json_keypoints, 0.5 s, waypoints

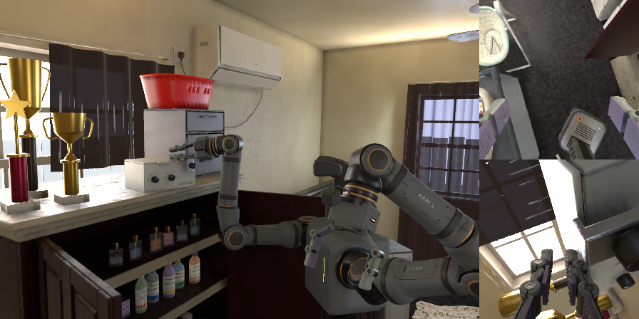R 570 -298 641, 86 -48 -17, 2 38 -93, 15. L 303 464 479, 39 19 -90, 48 -88 2, 106. Camera 604 1057 762, -20 -97 -11, -98 20 1
{"right": {"points": [467.1, -240.5, 662.5, 570.0, -304.5, 657.6, 570.8, -291.4, 625.4]}, "left": {"points": [257.0, 440.2, 587.2, 333.8, 408.4, 480.1, 273.1, 518.8, 477.9]}}

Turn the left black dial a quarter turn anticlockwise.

{"right": {"points": [437.0, -218.5, 659.4, 541.7, -278.8, 658.9, 543.0, -269.5, 631.6]}, "left": {"points": [256.9, 440.5, 587.0, 333.8, 408.7, 480.0, 273.1, 519.1, 477.8]}}
